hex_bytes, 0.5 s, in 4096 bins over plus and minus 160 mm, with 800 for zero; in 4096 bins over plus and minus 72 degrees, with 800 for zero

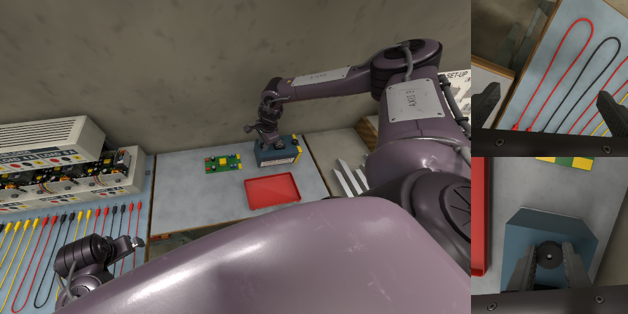R 125 630 456, 0 100 0, -42 0 91, 28. L -354 616 23, -18 98 4, -83 -13 -55, 110. Base. Camera 748, 0 85 53, 100 0 0

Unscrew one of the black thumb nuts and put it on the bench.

8057F57FF7FC80269CA1F800800800800800800000800800800
